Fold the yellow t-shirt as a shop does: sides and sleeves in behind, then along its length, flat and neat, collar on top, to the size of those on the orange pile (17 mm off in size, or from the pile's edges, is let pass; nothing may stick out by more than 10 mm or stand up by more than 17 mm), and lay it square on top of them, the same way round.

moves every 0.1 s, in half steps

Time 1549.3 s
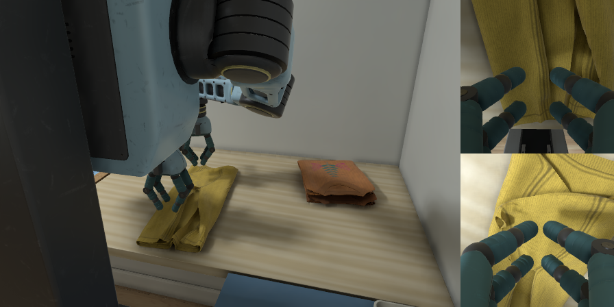C523 R475602478500600500598500517004t519493632i519513631m481512631r481488631e520539415 L465604419500600500597500474021t519519631i519482631m481482632r481520631e394542446

R540494509500522500500m500495500r500505500 L477498562500496500500t500495500i500506500m500506500r500495500
R540494509500522500500i500495500m500495500r500505500 L480498565500496500500t500495500i500506500m500506500r500495500
R538494510500520500500i500495500m500495500r500505500 L482498565500494500500t500495500i500506500m500506500r500495500
R538496507500520500500i500495500 L485500562t500495500i500506500m500506500r500495500
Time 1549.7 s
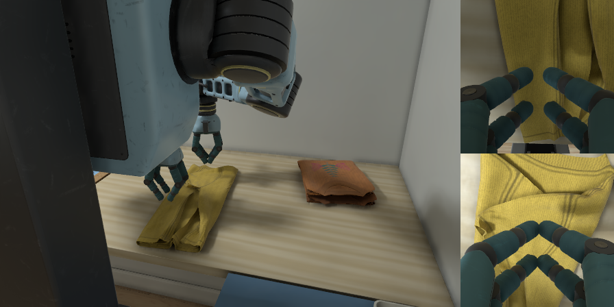C523 R483601480500600500600500503000t519495632i519508632m481507632r481493632e523538415 L461603432500600500597500477006t519512631i519489631m481489632r481514631e388539447

R535496505500520500500t500505497i500494497m500494497r500506497 L491502559501496501500t500495500i500506500m500506500r500495500
R535498502500520500500t500504498i500496498m500495498r500505498 L494504554501496501500t500495500i500506500m500506500r500495500
R531500500500518500500i500496498 L498508549t500495500r500495500
R527502499500514500500t500504499i500495498m500494498r500506498 L498510544t500496500m500502499r500495500
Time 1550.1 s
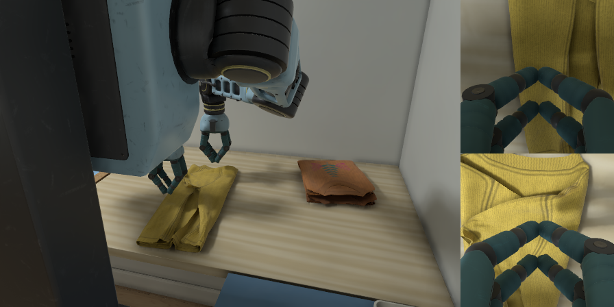C523 R488601481499600500600501493000t519495631i519508631m481506632r481494632e526538414 L460604440499600500598501479000t519507631i519494632m481495632r481509631e386537448

R523504497501512499500m500494497r500506497 L500512540501498499500t500498499i500504498m500503498r500498499
R520504497501512499500t500504498 L500512534t500496498i500508497m500507497r500494498
R518504496500510500500t500503498i500496498m500496498r500504498 L501512530t500495498i500508496m500507497r500494497
R517504497500510500500m500495498r500505498 L501510524500498500500i500507497
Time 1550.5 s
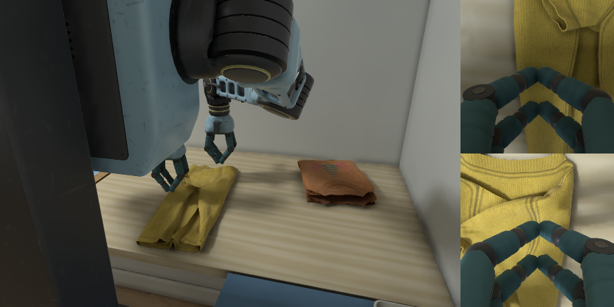C523 R492601480500600500599500486000t519496631i519508631m481506631r481494631e528539413 L460607447500600500598500480000t519507631i519494632m481495631r481508631e385537448

R516502496500508500500i500495498 L501510521
L501506513t500496498
Lr500495498
Li500506497
Rt500502499i500496498 Lt500497498m500505497
hold
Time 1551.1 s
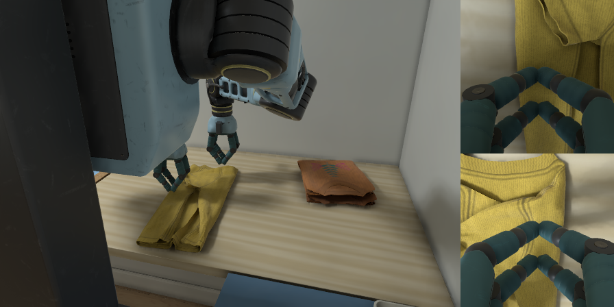C523 R494602480500600500598500482000t519495631i519508631m481506631r481494631e530539412 L461608450500600500598500481000t519507631i519494632m481495631r481508631e386537448

R501500499m500496498r500504498 Lm500505498
R500502497 L501502499i500505497m500505498r500496498
R500506494 L500504500
R497510491 L500506500t500497499
R499512490m500496498r500504498 L500508500
